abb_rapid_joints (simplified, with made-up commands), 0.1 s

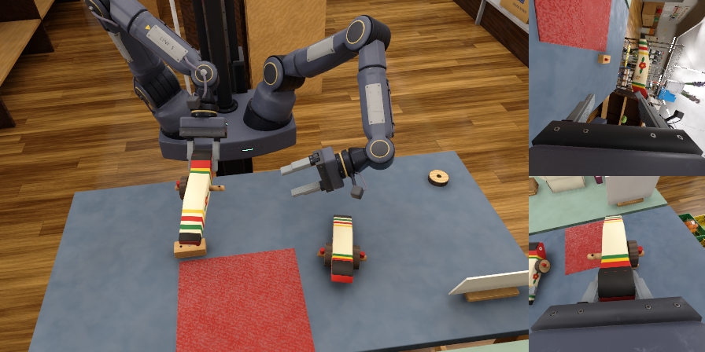R joints -32 21 10 116 -76 52 98, 470 -60 1005, 69 -13 -71, -17 -98 1, 48. L joints 29 43 19 81 39 77 -25, 522 153 970, -2 -95 -30, 8 -30 95, 80. Torso joints 457. Base. Camera 1282 39 1717, -73 5 -69, 11 99 -5
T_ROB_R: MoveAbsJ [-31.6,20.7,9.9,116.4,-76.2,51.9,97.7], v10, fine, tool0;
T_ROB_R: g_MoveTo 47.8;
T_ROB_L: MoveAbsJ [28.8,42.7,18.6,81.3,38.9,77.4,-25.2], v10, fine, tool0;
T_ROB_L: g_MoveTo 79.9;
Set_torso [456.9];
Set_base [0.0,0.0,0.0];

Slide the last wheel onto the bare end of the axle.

T_ROB_R: MoveAbsJ [-31.8,20.7,9.8,116.5,-76.6,52.0,98.1], v10, fine, tool0;
T_ROB_R: g_MoveTo 37.8;
T_ROB_L: MoveAbsJ [31.8,37.3,14.0,82.2,33.7,77.2,-24.1], v400, fine, tool0;
Set_base [-0.1,-0.1,0.0];
